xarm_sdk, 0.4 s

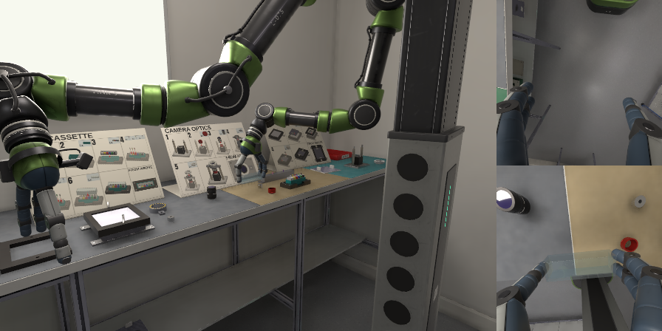R 452 20 92, 4 -2 -100, -15 -99 1, 92, tips 0 -54 145, 12 55 146, -12 55 147. L 253 740 165, 0 0 -100, -100 0 0, 126, tips 0 75 145, 12 -74 147, -12 -74 147. Base. Camera -284 863 379, 65 -73 -21, -75 -66 -1
right.set_servo_cartesian([451.8, 19.7, 92.3, 179.4, -2.5, -8.4])
right.set_gripper_position(619)
right.move_thumb(0.0, -54.2, 145.5)
right.move_index(11.5, 54.6, 146.4)
right.move_middle(-11.5, 54.9, 146.8)
left.set_servo_cartesian([253.2, 740.3, 165.2, 179.9, -0.2, -90.0])
left.set_gripper_position(850)
left.move_thumb(0.0, 75.2, 145.4)
left.move_index(11.5, -74.1, 146.5)
left.move_middle(-11.5, -74.1, 146.5)
base.move(0.0, 0.0, 0.0)

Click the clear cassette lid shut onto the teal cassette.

right.set_servo_cartesian([438.2, -101.0, 92.0, 178.4, -4.0, -8.4])
right.set_gripper_position(518)
right.move_thumb(0.0, -40.3, 145.8)
right.move_index(11.5, 42.1, 146.7)
right.move_middle(-11.5, 44.5, 147.2)
left.set_servo_cartesian([253.2, 740.4, 165.3, 179.9, -0.2, -90.0])
base.move(0.0, -0.2, 0.0)
